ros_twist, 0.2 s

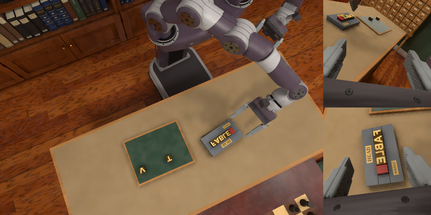R 545 -105 116, 8 -78 -62, -100 -8 -3, 81. L 299 144 152, 36 -93 -8, -87 -36 33, 94. Base. Camera 546 -451 959, -24 12 -96, 48 88 -1

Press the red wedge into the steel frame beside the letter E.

right_twist: {linear: {x: -0.005, y: 0.053, z: 0.155}, angular: {x: 0.00, y: -0.01, z: -0.02}}
right_gripper: {position: 0.090}
left_twist: {linear: {x: 0.000, y: 0.000, z: 0.000}, angular: {x: 0.00, y: 0.00, z: 0.00}}
left_gripper: {position: 0.094}
cmd_vel: {linear: {x: 0.000, y: 0.000}, angular: {z: 0.00}}
